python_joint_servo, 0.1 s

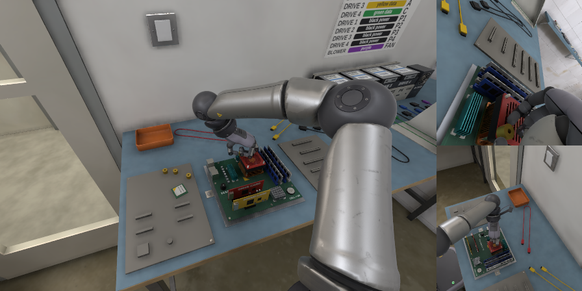R joints 141 40 29 94 109 101 -29, 448 -313 58, -1 0 -100, -55 -84 0, 11, tips 15 23 90, 15 56 92, 6 36 62, -8 34 55. Torso joints 652. Base. Head -30 42. Camera 123 -43 475, 64 -37 -67, -50 -87 0
arm.servo_j([2.452, 0.696, 0.498, 1.647, 1.911, 1.769, -0.502])
arm.gripper.move(0.011)
arm.move_thumb(0.015, 0.023, 0.090)
arm.move_index(0.015, 0.056, 0.092)
arm.move_middle(0.006, 0.036, 0.062)
arm.move_ring(-0.008, 0.034, 0.055)
torso.move(0.652)
base.move(0.000, 0.000, 0.000)
head.move(-0.525, 0.732)

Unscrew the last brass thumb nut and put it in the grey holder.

arm.servo_j([2.363, 0.591, 0.405, 1.363, 2.289, 1.846, -0.145])
arm.move_thumb(0.015, 0.022, 0.091)
arm.move_index(0.015, 0.056, 0.091)
head.move(-0.527, 0.732)
